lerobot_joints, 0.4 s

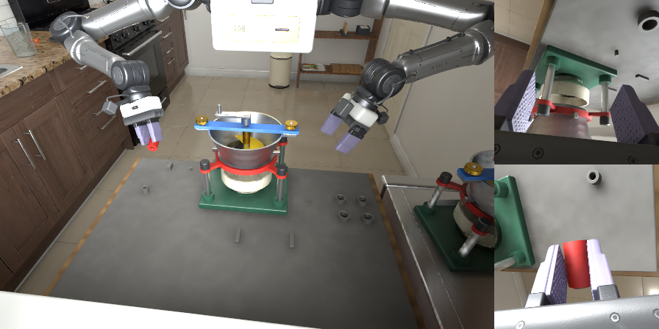R joints 12 73 -41 139 -135 56 67, 358 -273 118, 42 31 -85, 1 -94 -34, 24. L joints 75 72 -104 139 66 -46 -2, 338 212 144, 16 -47 -87, 95 31 0, 80. Torso joints 422. Base. Camera 1001 64 549, -79 -9 -61, -12 99 0
{"right_j1.pos": 11.9, "right_j2.pos": 73.0, "right_j3.pos": -40.6, "right_j4.pos": 138.6, "right_j5.pos": -135.4, "right_j6.pos": 55.9, "right_j7.pos": 66.5, "right_grip.pos": 26, "left_j1.pos": 75.3, "left_j2.pos": 71.6, "left_j3.pos": -103.6, "left_j4.pos": 138.6, "left_j5.pos": 66.3, "left_j6.pos": -45.8, "left_j7.pos": -1.5, "left_grip.pos": 85, "t1.pos": 422.2, "forward.pos": 0.0, "left.pos": 0.0, "turn_left.pos": 0.0}

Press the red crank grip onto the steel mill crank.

{"right_j1.pos": 21.1, "right_j2.pos": 69.4, "right_j3.pos": -36.3, "right_j4.pos": 139.2, "right_j5.pos": -116.4, "right_j6.pos": 68.8, "right_j7.pos": 76.6, "right_grip.pos": 0, "left_j1.pos": 75.3, "left_j2.pos": 71.6, "left_j3.pos": -103.6, "left_j4.pos": 138.6, "left_j5.pos": 66.4, "left_j6.pos": -45.9, "left_j7.pos": -1.6, "left_grip.pos": 85, "t1.pos": 422.2, "forward.pos": -0.1, "left.pos": 0.0, "turn_left.pos": 0.0}
